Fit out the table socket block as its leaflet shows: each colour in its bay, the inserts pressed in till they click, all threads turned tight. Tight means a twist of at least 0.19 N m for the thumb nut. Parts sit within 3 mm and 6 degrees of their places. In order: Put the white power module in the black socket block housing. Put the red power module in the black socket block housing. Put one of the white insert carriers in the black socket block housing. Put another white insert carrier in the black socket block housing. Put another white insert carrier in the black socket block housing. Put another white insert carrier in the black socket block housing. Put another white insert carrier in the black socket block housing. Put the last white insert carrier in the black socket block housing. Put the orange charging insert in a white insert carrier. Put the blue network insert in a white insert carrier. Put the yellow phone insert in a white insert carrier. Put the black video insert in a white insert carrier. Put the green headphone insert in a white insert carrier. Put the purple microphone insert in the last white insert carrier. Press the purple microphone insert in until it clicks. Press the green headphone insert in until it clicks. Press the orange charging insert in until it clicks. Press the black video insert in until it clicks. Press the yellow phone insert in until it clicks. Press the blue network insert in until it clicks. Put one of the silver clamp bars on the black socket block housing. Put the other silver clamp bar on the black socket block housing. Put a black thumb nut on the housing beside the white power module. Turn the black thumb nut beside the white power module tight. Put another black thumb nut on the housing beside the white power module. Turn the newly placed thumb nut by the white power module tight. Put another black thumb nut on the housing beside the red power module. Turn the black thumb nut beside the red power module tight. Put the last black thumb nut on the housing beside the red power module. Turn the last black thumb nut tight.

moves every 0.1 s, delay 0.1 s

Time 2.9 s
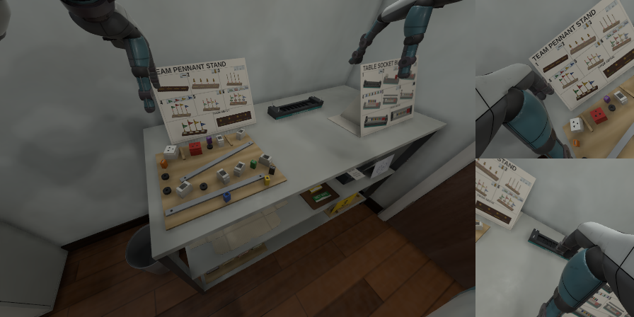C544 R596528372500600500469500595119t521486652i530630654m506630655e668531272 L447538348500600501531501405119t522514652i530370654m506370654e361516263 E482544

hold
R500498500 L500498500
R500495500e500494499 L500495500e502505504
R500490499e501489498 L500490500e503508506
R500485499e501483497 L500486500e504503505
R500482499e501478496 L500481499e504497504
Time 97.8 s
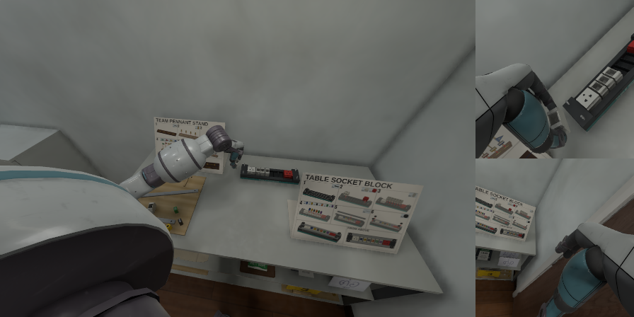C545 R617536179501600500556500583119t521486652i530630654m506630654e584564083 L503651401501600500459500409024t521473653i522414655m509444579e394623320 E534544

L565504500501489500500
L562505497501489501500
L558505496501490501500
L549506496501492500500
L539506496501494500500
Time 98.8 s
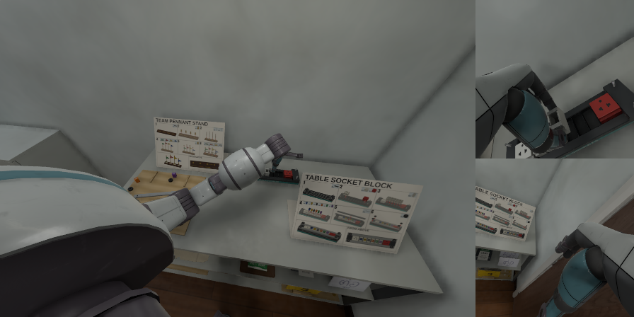C545 R617536179500600500556500583119t521486652i530630654m506630654e583564083 L550657400500600500486500401024t521473653i522414655m509444579e446638325 E534544

hold
L499506500
L499512500500499500500
L499515500500498500500
L499514501e497502498
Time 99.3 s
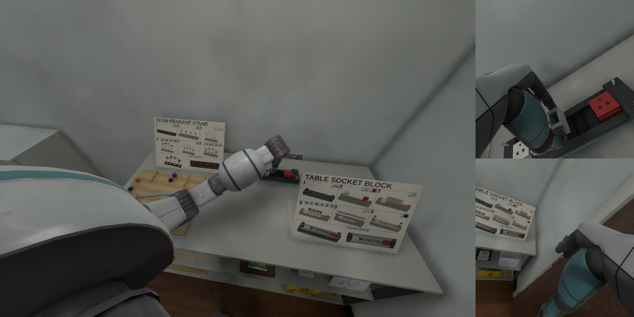C545 R617536179500600500556500583119t521486652i530630654m506630654e583564083 L549660400501600500487500401024t521473653i522414655m509444579e446639324 E534544

L499512500
L499510500
L500508500
L501509500500499500500
L500509500
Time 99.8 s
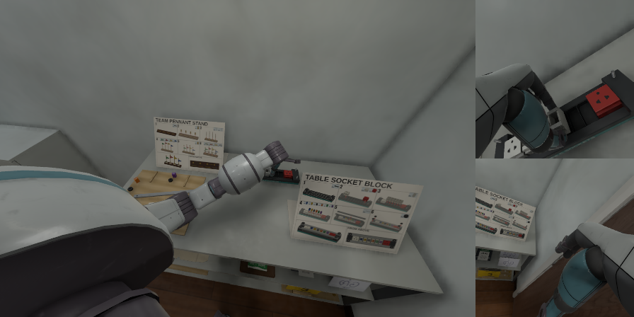C545 R617535179500600500556500583119t521486652i530630654m506630654e583564083 L549665401501600500488501401024t521473653i522414655m509444579e445640323 E534544

L500507500500500500500
L500504500
hold
hold
hold
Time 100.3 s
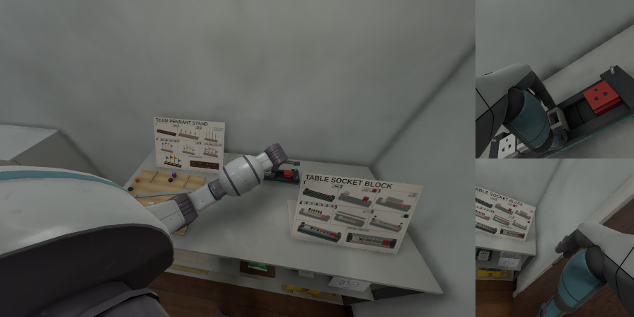C545 R617535179500600500556500583119t521486652i530630654m506630654e583564083 L549668401501600500489500401024t521473653i522414655m509444579e445641322 E534544

Lt501493499i501507499
Lt499500500i500501500
Lt500501500i500499500
hold
Lt500501500i500499500
L500498500
L500488500t500505500i499495500m500500501
L497476501t500507500i499491500m500501506
L486464506t500505500i499493500m500502509
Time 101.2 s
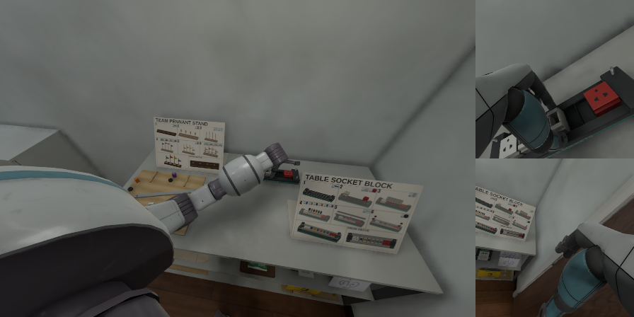C545 R617535179500600500556500583119t521486652i530630654m506630654e583564083 L549665400501600501489501401031t521478653i522408655m509444579e445640323 E534544

L473457511500499499500m500502509e482487514
L461455516499498498500m500500507e473485515
L453458519m500499505e469485513
L450461519499499499500e466485510
L449461519500498498500e465483509
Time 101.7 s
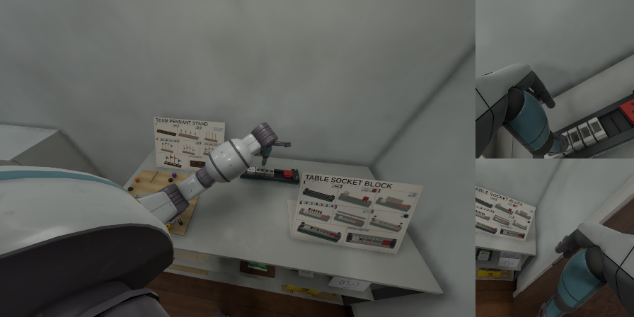C545 R617535179500600500556500583119t521486652i530630654m506630654e583564083 L531643408503600500491501400037t521482653i521403655m509446592e431632329 E534544

L448462518
L448462517499498499500m500500501
L448461515499498498500
L448461513499498498500
L448461511500498499500
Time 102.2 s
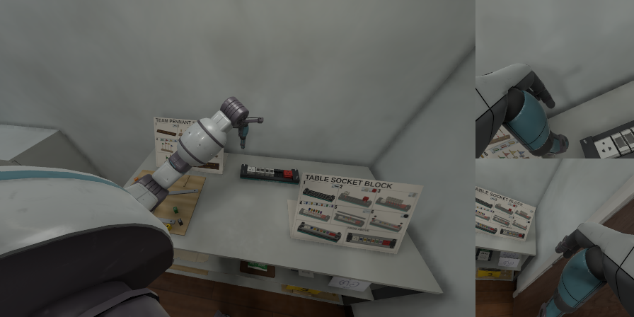C545 R617536179500600500556500583119t521486652i530630654m506630654e583564083 L502621416507600500494501400037t521482653i521403655m509445593e412623332 E534544

L447463509500498499500
L443476505499497498500
L439492500499497498500
L439510495500498498500
L442521491500498497500
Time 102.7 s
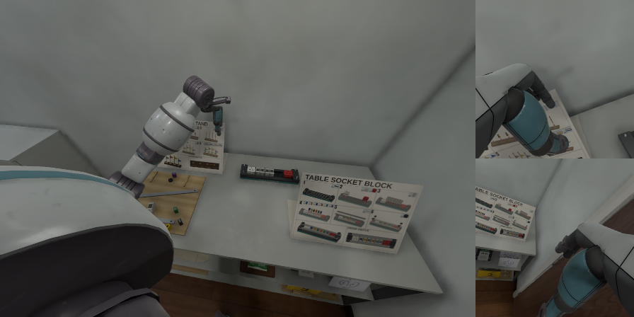C545 R617536179500600500556500583119t521486652i530630654m506630654e583564083 L471609419511599501498501400037t521482653i521403655m509445593e391618323 E534544

L445527484500497498500
L448527479500497498500
L450528473500497498500
L451529468500498498500
L453529463500498499500
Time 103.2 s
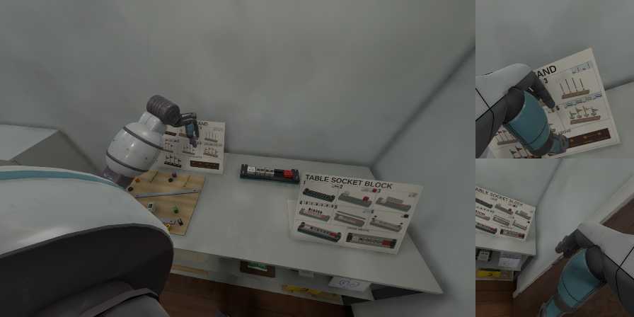C545 R617536179500600500556500583119t521486652i530630654m506630654e583564083 L443624408516599502503501400037t521482653i521403655m509445593e378628292 E534544

L455528460500497499500
L458527456499497498500
L461526453499498498500
L463526452500498498500
L465525450500498498500
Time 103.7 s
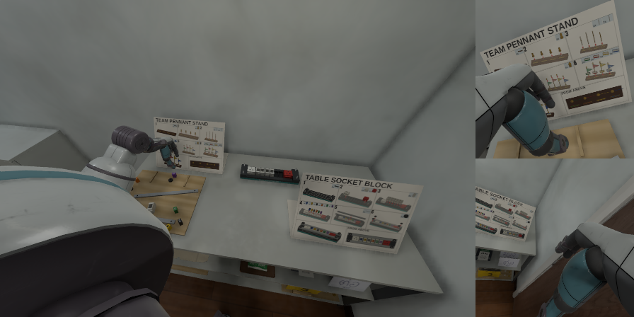C545 R617535179500600500556500583119t521486652i530630654m506630654e583564083 L419639384520598503507502400037t521482653i521403655m509445593e376635254 E534544

L466525448499498499500
L468525448499498498500
L470526451500498498500
L473527455500498499500
L479527463500499499500
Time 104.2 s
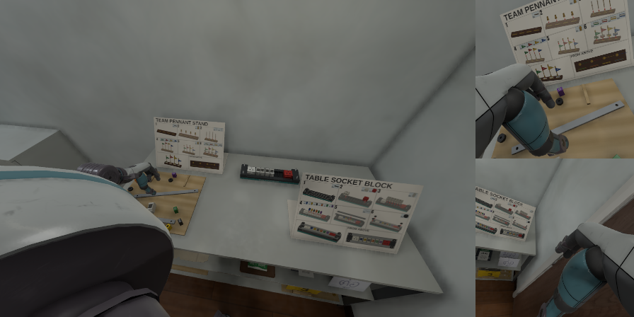C545 R617536179500600500556500583119t521486652i530630654m506630654e583564083 L402653357523597504511502401037t521482653i521403655m509445593e382633216 E534544

L485526473500499499500e499481463
L491522485e491481477
L496517493
L499510498
hold
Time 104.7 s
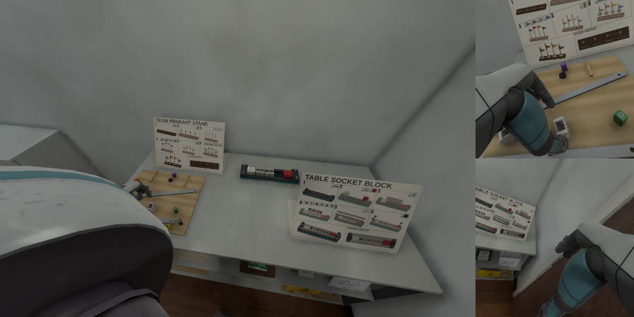C544 R617535179500600500556500583119t521486652i530630654m506630654e583564083 L396664347524597505512502401037t521482653i521403655m509445593e382627205 E534544

hold
L500500500
L500501500
L500505501e498498500
L501511501499500499500e493494500
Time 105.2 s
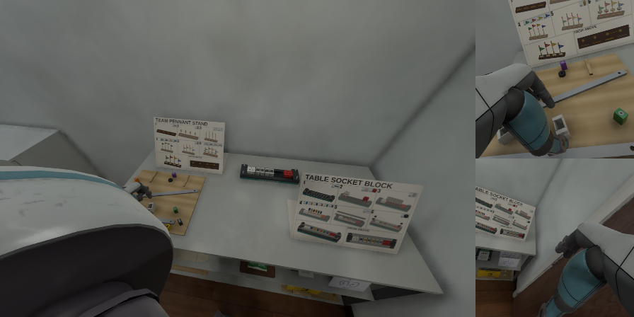C545 R617535179500600500556500583119t521486652i530630654m506630654e583564083 L396665347524597505512502401037t521482653i521403655m509445593e382627204 E534544

L501514500e488489499
L500515499e492492498
L500512500e498498499
L500508500
L500504500
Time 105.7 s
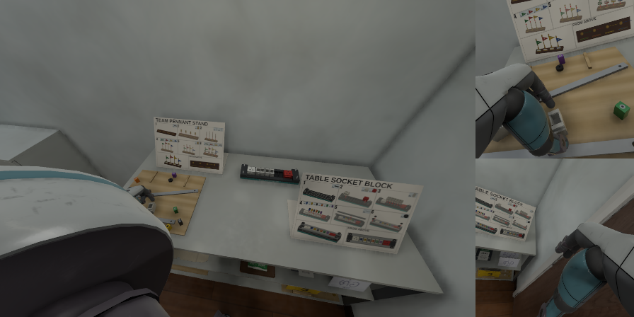C545 R617535179500600500556500583119t521486652i530630654m506630654e583564083 L396671347525597504512501401037t521482653i521403655m509445593e378624204 E534544

hold
hold
Lt500499500i500502500
Lt501495500i501505500
Li501506500
Lt501495500i501506500
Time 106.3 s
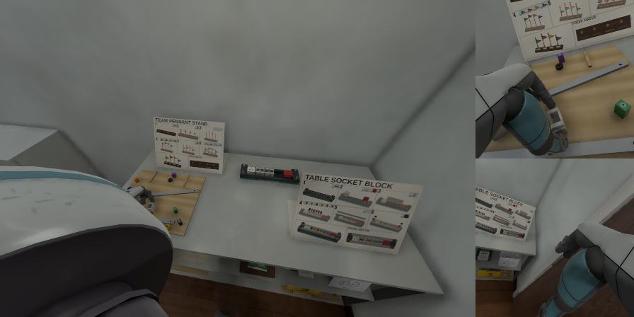C545 R617535179500600500556500583119t521486652i530630654m506630654e583564083 L396672346525597504512501401032t521478653i522407655m509445593e379624204 E534544

Lt500496500i501506500
Lt500496500i501506500
Lt499496500i500506500
Lt500498499i500503499
Lt501492498i501507498m500500497
Lt501487497i501512497m500501496
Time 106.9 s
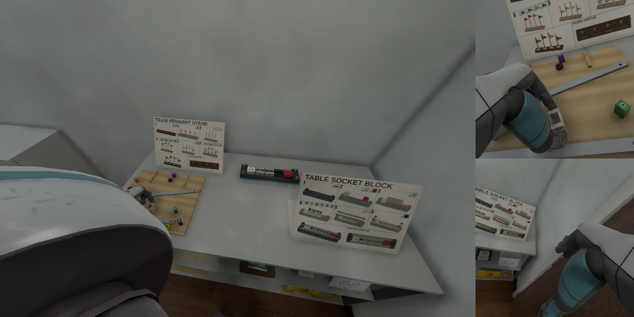C545 R617535179500600500556500583119t521486652i530630654m506630654e583564083 L396672346525597504512501401026t521476653i522413655m509445593e379624204 E534544

Lt501485497i501513497
L500492500t501486498i502514497m500500496
L501480501m500500496
L505467507m500500496
L510457517500501500500m500500496
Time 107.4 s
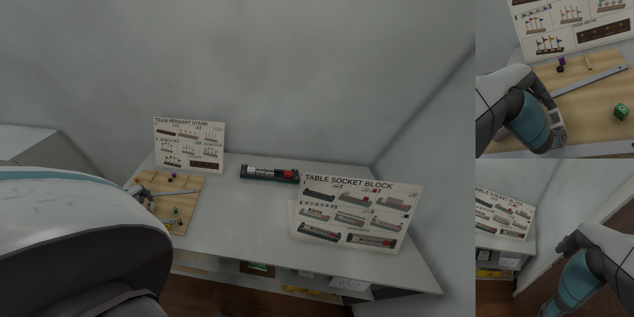C545 R617535179500600500556500583119t521486652i530630654m506630654e583564083 L396668346525597504512501401024t521474653i523414654m509446587e377623204 E534544

L517457529
L524463540500502500500m500500496
L529470547500502500500
L531475549500502500500m500499497
L533477549500502500500
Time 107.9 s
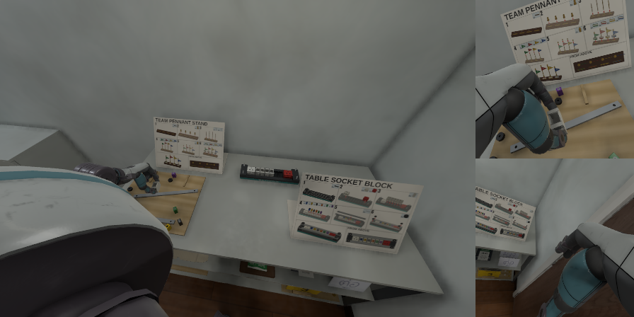C545 R617535179500600500556500583119t521486652i530630654m506630654e583564083 L407647363525597504510501400024t521474653i523414654m509446581e368625227 E534544

L534477548500502500500
L535476547500502500500
L537476546500502500500
L539476544501502500500
L540476542501502500500
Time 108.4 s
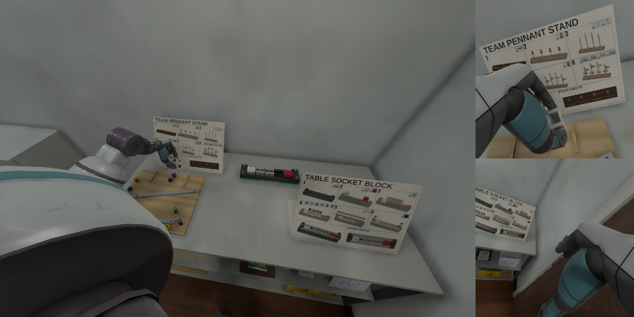C545 R617535179500600500556500583119t521486652i530630654m506630654e583564083 L428633392525597502505500400024t521474653i523414654m509445579e365623273 E534544

L542475539501503500500
L545474535
L548474531501502500500
L550474528501503499500
L551474523500503499500
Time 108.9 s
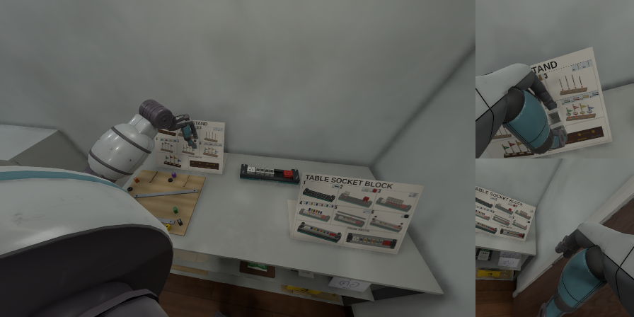C545 R617535179500600500556500583119t521486652i530630654m506630654e583564083 L452619411524597501501501400024t521474653i523414654m509445579e371612306 E534544

L551475517500502499500
L553479512501502499500e521482541
L556486508501503499500
L557497503501503499500
L558516498500503499500
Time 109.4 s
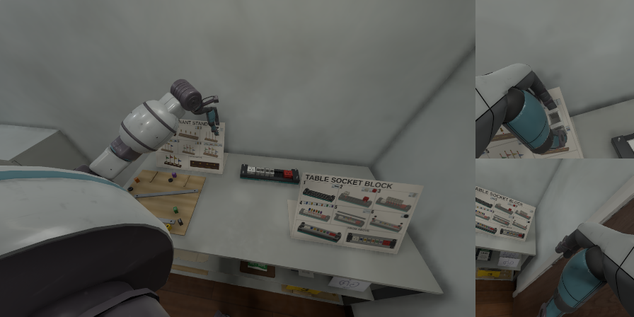C545 R617535179500600500556500583119t521486652i530630654m506630654e583564083 L478609419525597500497501400024t521474653i523414654m509445579e381605326 E534544

L557527495
L555531492501502499500
L553532489501502499500
L552533486501502499500
L552533484500502499500
